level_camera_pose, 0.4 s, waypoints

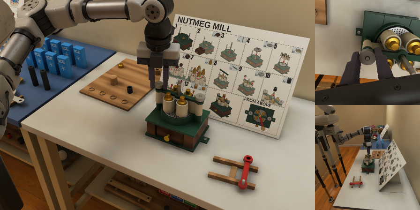R -2 490 756, 0 100 0, 99 0 -15, 26. Base. Camera 645, -1 60 80, 100 1 0
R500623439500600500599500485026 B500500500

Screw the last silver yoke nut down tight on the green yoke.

R500623439500600500551500414000
